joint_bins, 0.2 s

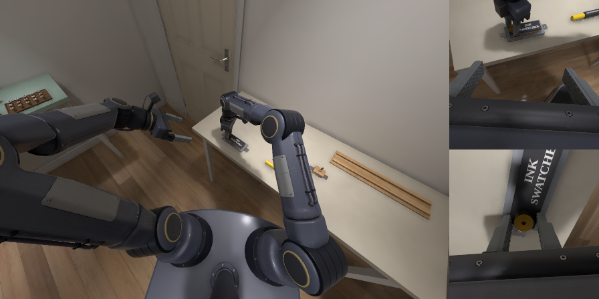R joints -26 73 3 48 -22 69 -39, 589 70 39, 0 0 -100, -97 25 0, 34. L joints 14 1 -8 115 37 53 79, 420 237 233, 43 -61 -67, -81 -58 1, 110. Torso joints 531. Base. Camera 44 12 683, 56 8 -83, 15 -99 0

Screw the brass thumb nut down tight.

134 129 143 127 113 131 46 79 128 128 128 128 128 128 128 255 128 128 128 128
